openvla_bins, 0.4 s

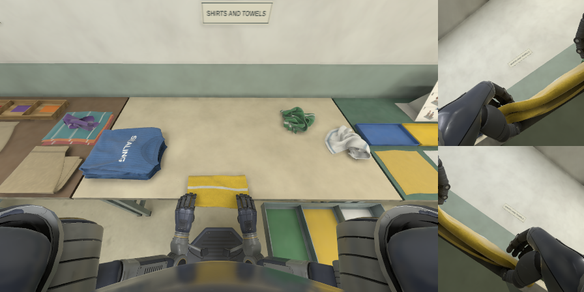R 92 255 683, -11 -44 89, -6 -89 -45, 30, tips 15 24 125, 21 69 125, 4 69 126, -13 70 122, -27 74 109. L -118 252 684, 11 -44 89, -6 89 45, 30, tips 15 -24 125, 21 -70 126, 4 -70 125, -13 -67 122, -28 -70 109. Base. Head 0 54. Camera 1514, 0 -58 -81

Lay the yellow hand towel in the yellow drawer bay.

128 128 127 128 128 128 39 128 133 128 128 123 128 128 122 128 128 123 128 128 122 128 128 128 127 128 128 128 37 128 123 128 128 134 128 128 133 128 128 133 128 128 133 128 128 128 128 128 128
